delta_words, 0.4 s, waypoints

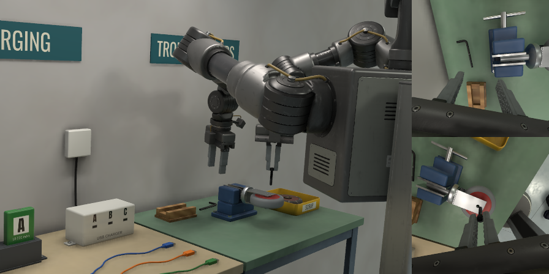R 213 320 1635, 0 100 0, 99 0 -10, 12. L 53 350 1735, -4 99 12, 47 12 -87, 60. Base. Camera 1352, 1 15 99, 100 -6 0

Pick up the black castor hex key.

R left 8 down 20 near 4 tipaway 0 close 12 L left 34 down 33 away 31 tipnear 6 ccw 22 tipright 3 B500500501
